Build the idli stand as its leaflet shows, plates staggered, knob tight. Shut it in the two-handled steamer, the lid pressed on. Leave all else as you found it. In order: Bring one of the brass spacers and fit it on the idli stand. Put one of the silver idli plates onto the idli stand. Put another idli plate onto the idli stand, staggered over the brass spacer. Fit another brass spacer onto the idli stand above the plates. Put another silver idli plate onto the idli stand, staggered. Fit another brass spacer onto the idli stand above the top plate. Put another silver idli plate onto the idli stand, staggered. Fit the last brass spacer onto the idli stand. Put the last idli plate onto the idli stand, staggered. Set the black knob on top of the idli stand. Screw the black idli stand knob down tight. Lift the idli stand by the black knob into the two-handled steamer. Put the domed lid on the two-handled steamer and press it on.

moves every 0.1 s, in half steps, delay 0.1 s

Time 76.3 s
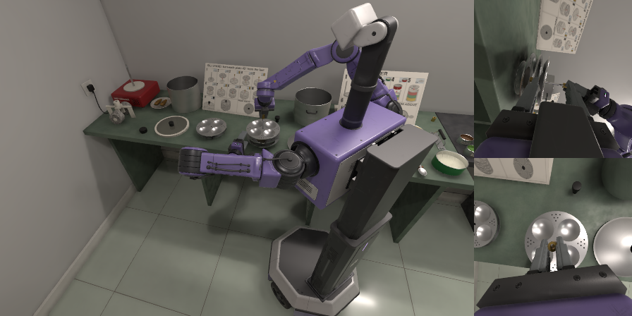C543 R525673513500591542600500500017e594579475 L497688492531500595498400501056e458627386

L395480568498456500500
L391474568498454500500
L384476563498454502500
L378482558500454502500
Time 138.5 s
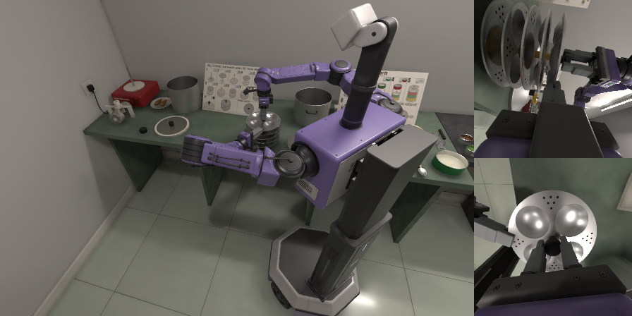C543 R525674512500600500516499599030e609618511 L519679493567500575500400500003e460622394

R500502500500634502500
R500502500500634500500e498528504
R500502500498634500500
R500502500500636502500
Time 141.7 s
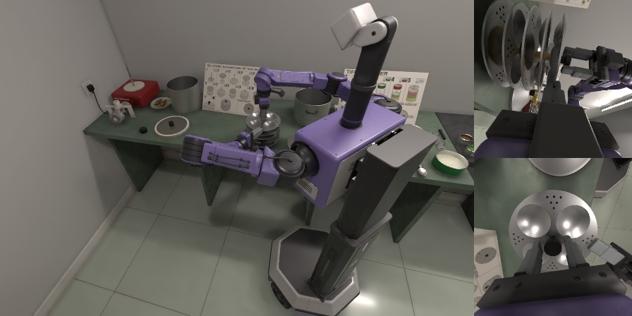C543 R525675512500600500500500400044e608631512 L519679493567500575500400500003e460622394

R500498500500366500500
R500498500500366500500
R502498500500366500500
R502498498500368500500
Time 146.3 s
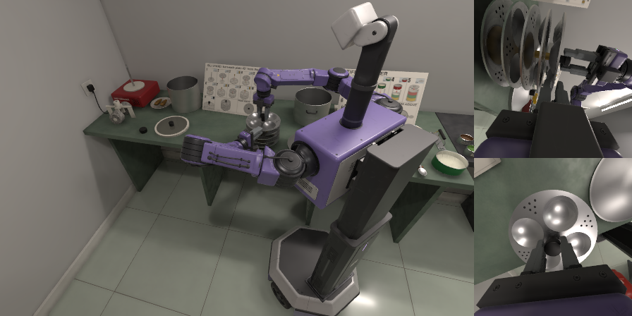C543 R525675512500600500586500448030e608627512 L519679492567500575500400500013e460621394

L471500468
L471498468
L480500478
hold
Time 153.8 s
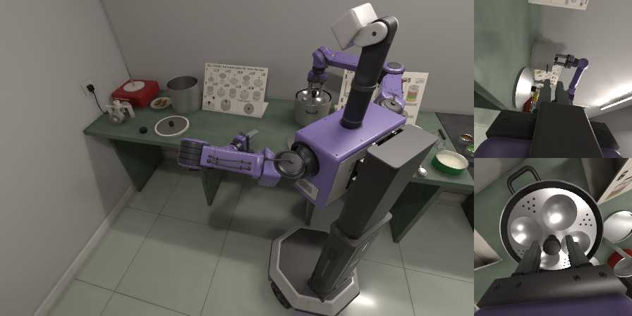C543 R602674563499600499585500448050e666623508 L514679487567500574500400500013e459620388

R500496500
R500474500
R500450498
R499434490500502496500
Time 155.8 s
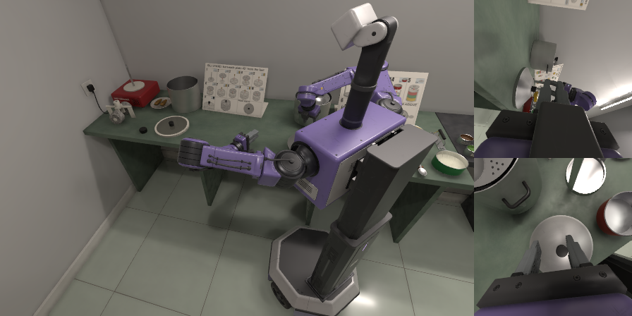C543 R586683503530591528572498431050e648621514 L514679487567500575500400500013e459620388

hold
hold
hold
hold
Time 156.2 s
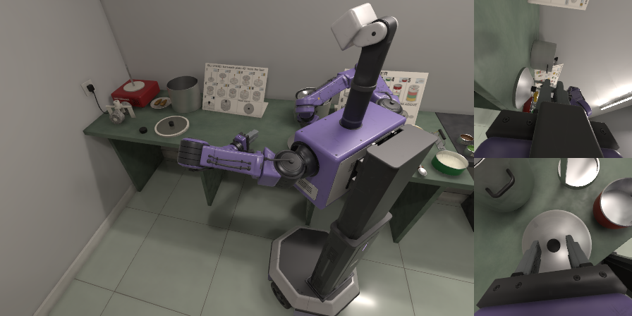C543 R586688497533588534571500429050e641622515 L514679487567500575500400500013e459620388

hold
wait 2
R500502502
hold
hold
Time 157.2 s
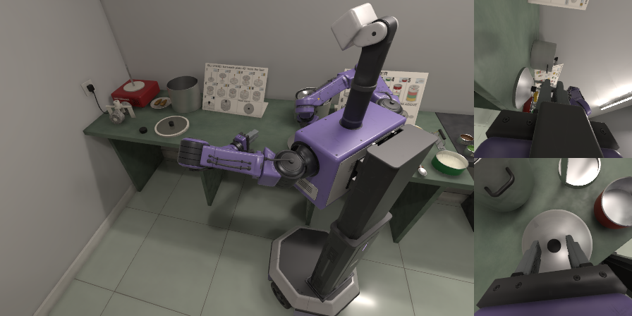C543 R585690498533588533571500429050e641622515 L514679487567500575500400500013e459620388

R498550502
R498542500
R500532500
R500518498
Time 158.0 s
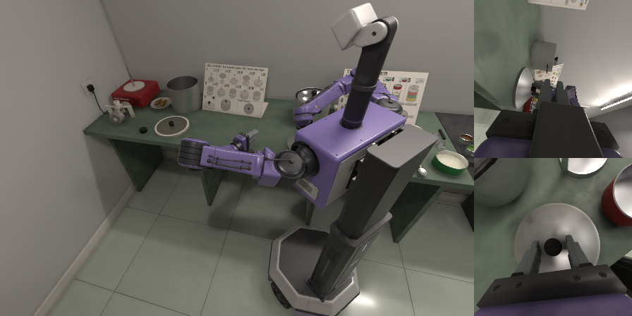C543 R585699498533588533571500429046e639628516 L514679487567500575500400500013e459620388

R500502502500500500469
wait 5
R500490502
R500466502
R498432500
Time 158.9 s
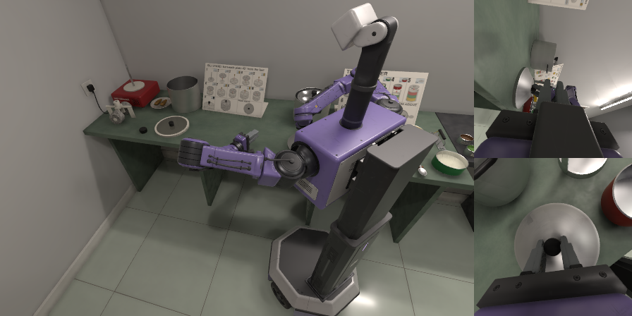C543 R585699498533588533571500429031e639628516 L514679487567500574500400500013e459620388

R498398498
R496374498
R494364501
R495362511
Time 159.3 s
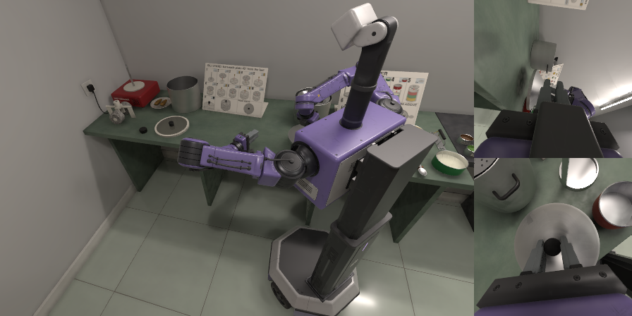C543 R585682498533588533571500429031e641620515 L514679487567500574500400500013e459620388

R497366528
R502378553
R511398578
R522422601
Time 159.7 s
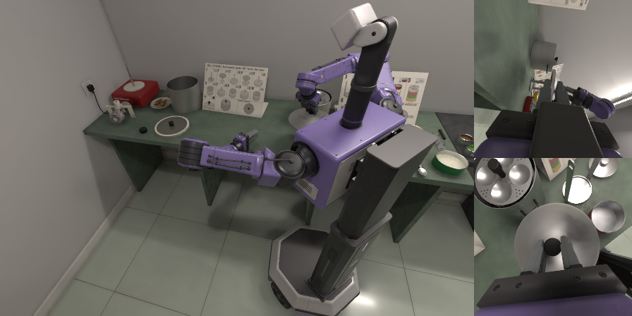C543 R584659504533588533571500429031e645607511 L514679487567500574500400500013e459620388

R530440618
R535456627
R539466629
R543474630
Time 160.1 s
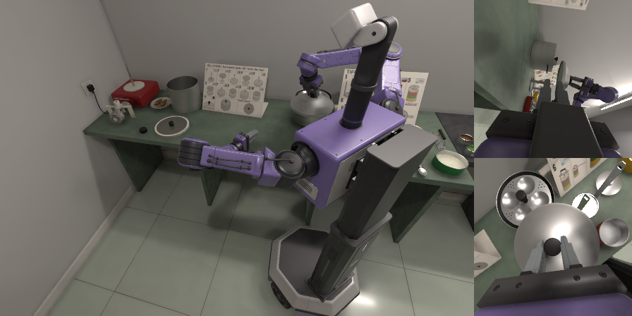C543 R589649523533589532571500429031e654601507 L514679487567500574500400500013e459620388

R545482632
R545492632
R547502632
R544512624
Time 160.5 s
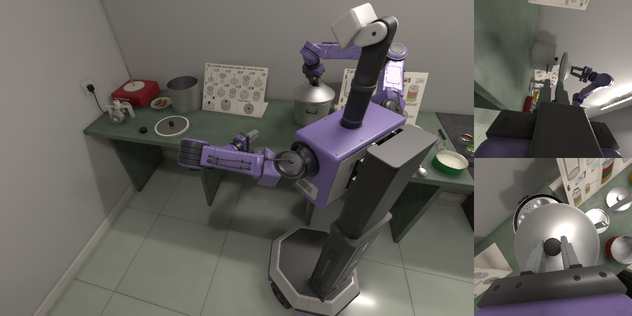C543 R596647546533589532570500429031e659602505 L514679487567500575500400500013e459620388

R539524609
R529526580
R517520546
hold
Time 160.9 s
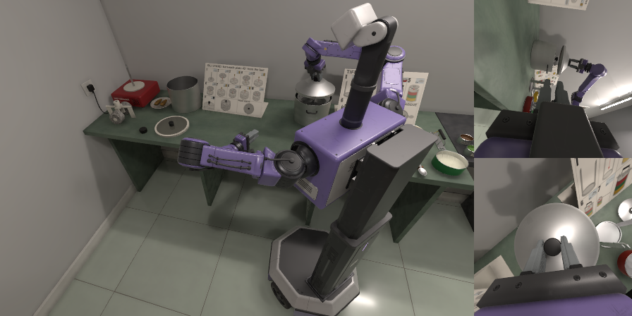C543 R603650563533589533571500429031e659605507 L514679487567501575500400500013e459620388

hold
hold
hold
R498516498
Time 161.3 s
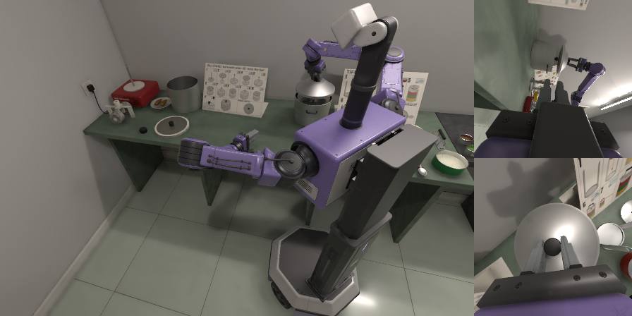C543 R603651564533588533571500429031e659606507 L514679487567500575500400500013e459620388

R496534498
R496550498
R498554498
R500546498
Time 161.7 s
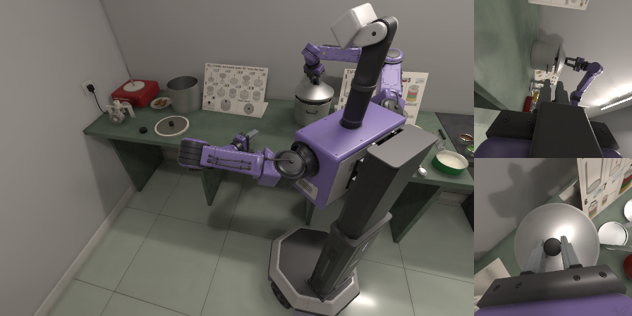C543 R603657564533588533571500429031e659608508 L514679487567500574500400500013e459620388

R500536498
R500526500
R502522500
R502520502
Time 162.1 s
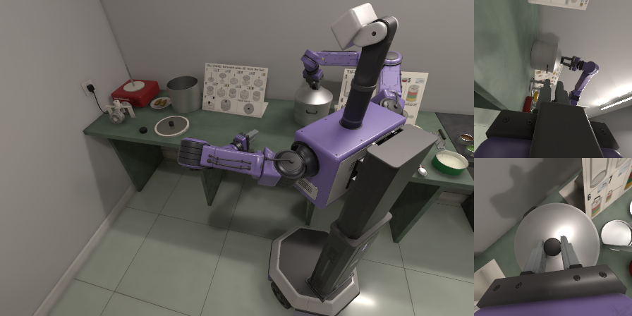C543 R603663564533588533571500429031e660611509 L514679487567500574500400500013e459620388

R504520502
R504528502
R504534504
R504534504
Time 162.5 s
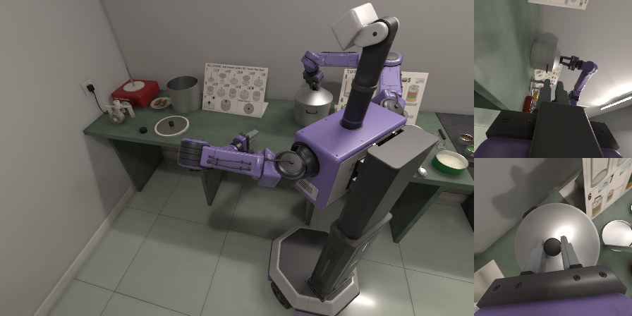C543 R603664564533588534571501429031e660612509 L514678486567500574500400500013e459620388

hold
hold
R502522502
R500510500
R500502498
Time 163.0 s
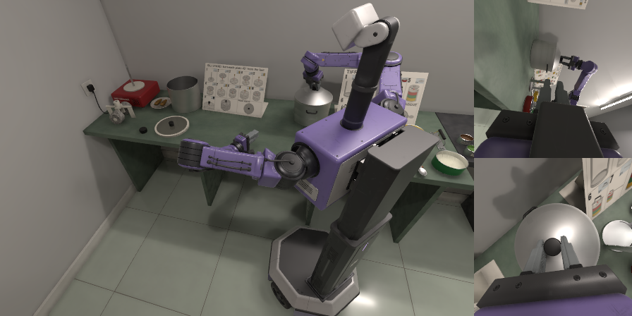C543 R603664564534588534571501429031e659612509 L514678486567500574500400500013e459620388

R500498498
R498496498
hold
hold
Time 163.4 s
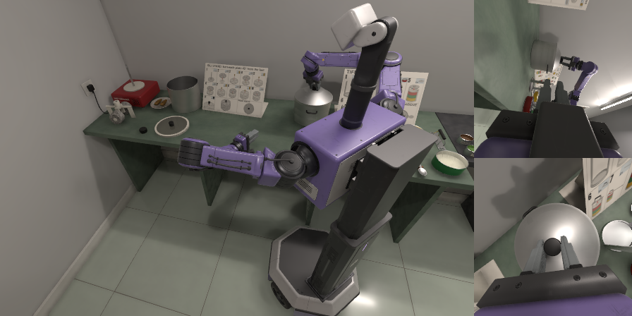C543 R603664564533588534571500429031e660612509 L514679487567500575500400500013e459620388

hold
hold
R498498498
R498500498500500500525
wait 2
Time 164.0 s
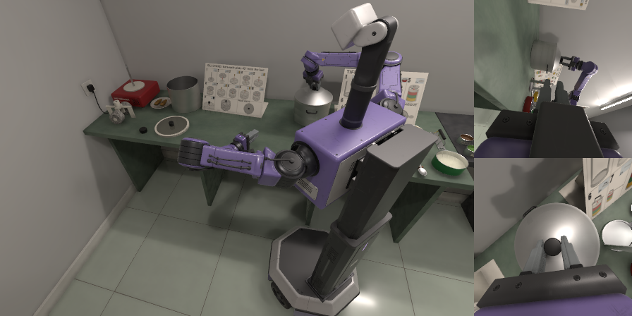C543 R603664564533588533571500429048e660612509 L514679487567500575500400500013e459620388

hold
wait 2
R502496500
R502474500
R502450498e500486496
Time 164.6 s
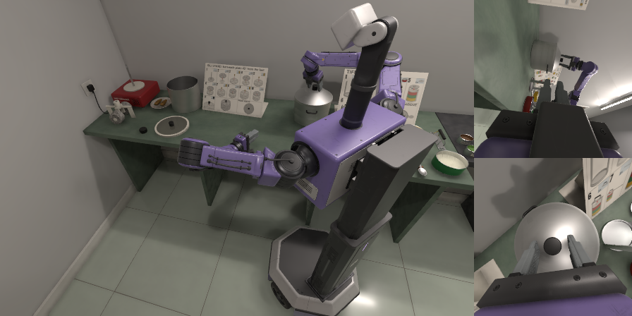C543 R603664564533588533571500429056e660612509 L514679487567500575500400500013e459620388

R508430485
R518422470
R535418446
R547416429
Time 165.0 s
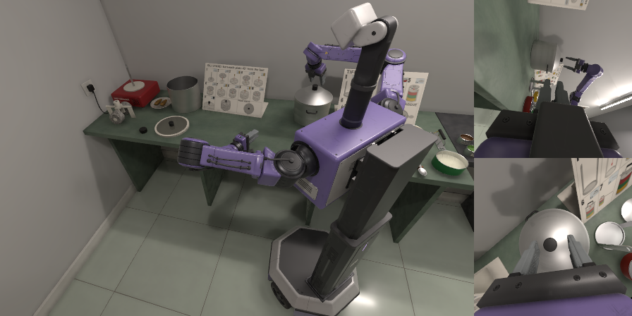C543 R604654562533588533571500429056e662608507 L514679487567500574500400500013e459620388

R554416418
R554418414
R547426423
R540440436
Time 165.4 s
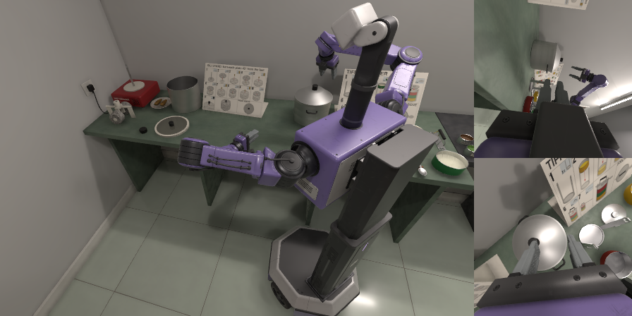C543 R613638548532588534571501430056e671604500 L514679487567500574500400500013e459620388

R525462461
hold
R503496494
hold
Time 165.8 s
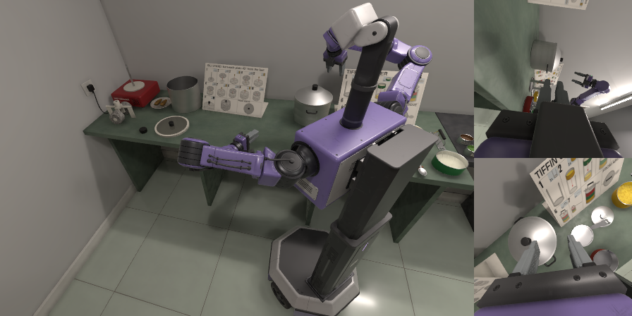C543 R618632541533588534571501429056e677602495 L514679487567500574500400500013e459620388

hold
hold
hold
hold
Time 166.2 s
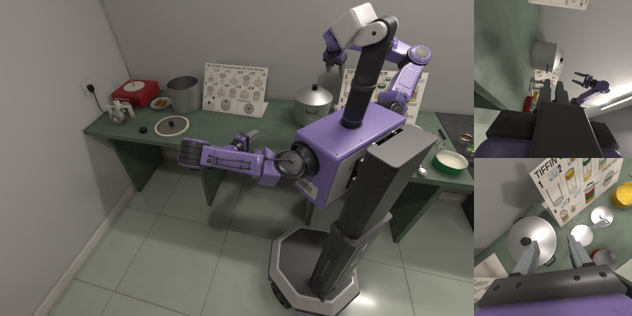C543 R617632541533588533571500429056e676602495 L514679487567500574500400500013e459620388

hold
hold
hold
hold
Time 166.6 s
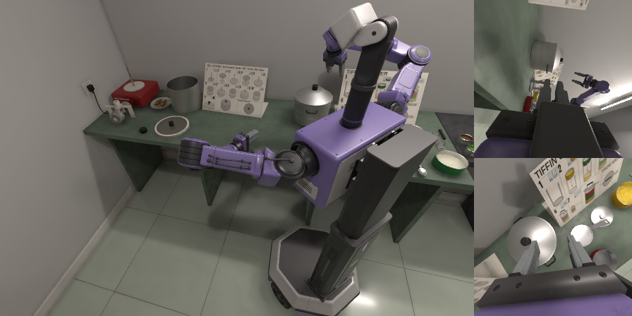C543 R617632541533588533571500429056e676602495 L514679487567500575500400500013e459620388

done
